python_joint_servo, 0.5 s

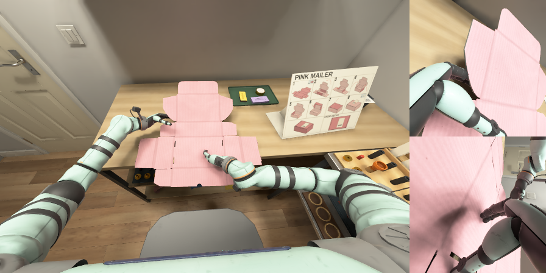R joints 35 46 -71 125 7 -65 31, 399 -79 12, 68 -17 -71, 30 95 6, 81, tips 11 -12 103, 13 90 103, 3 89 105. L joints 35 34 -24 74 110 -53 57, 569 125 81, -9 -98 -18, -90 0 43, 81, tips 13 11 103, 18 -82 106, 4 -90 105. Torso joints 295. Base. Head -4 49. Camera 105 -5 565, 59 -4 -80, -6 -100 0
right.servo_j([0.604, 0.810, -1.234, 2.174, 0.131, -1.129, 0.539])
right.gripper.move(0.081)
right.move_thumb(0.011, -0.012, 0.103)
right.move_index(0.013, 0.090, 0.103)
right.move_middle(0.003, 0.089, 0.105)
left.servo_j([0.603, 0.599, -0.427, 1.297, 1.923, -0.919, 0.991])
left.gripper.move(0.081)
left.move_thumb(0.013, 0.011, 0.103)
left.move_index(0.018, -0.082, 0.106)
left.move_middle(0.004, -0.090, 0.105)
torso.move(0.295)
base.move(0.000, 0.000, 0.000)
head.move(-0.062, 0.862)

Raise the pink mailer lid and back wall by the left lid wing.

right.servo_j([0.610, 0.803, -1.240, 2.151, 0.144, -1.126, 0.534])
right.gripper.move(0.074)
right.move_thumb(0.020, -0.008, 0.104)
right.move_index(0.023, 0.081, 0.106)
right.move_middle(0.003, 0.089, 0.106)
left.servo_j([0.398, 0.706, -0.372, 1.726, 1.714, -0.754, 0.960])
left.move_thumb(0.013, 0.010, 0.103)
left.move_index(0.018, -0.079, 0.107)
left.move_middle(0.004, -0.089, 0.106)
base.move(0.000, 0.000, 0.001)
head.move(-0.060, 0.862)
